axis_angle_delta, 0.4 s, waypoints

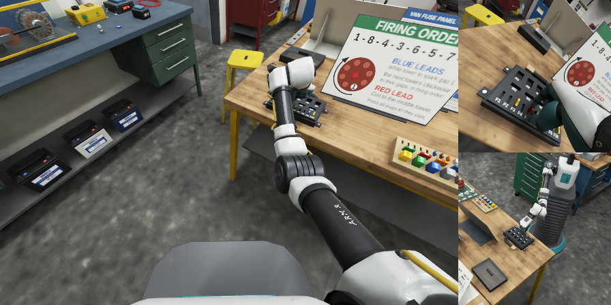R 701 -275 54, 3 -2 -100, 82 -57 4, 5, tips 16 33 124, 16 60 125, 7 45 62, -10 43 56, -22 42 51. Base. Camera 103 -4 530, 59 -1 -81, -1 -100 0

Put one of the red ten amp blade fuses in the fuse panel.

position: -0.9 -1.3 1.7; rotation: 0.84 -0.55 0.01 1.8; gripper: 0.0; thumb: 0.2 2.6 -1.1; index: 0.5 -2.6 -1.2; middle: 0.0 0.0 0.0; ring: 0.0 -0.1 0.0; little: 0.0 0.0 0.0
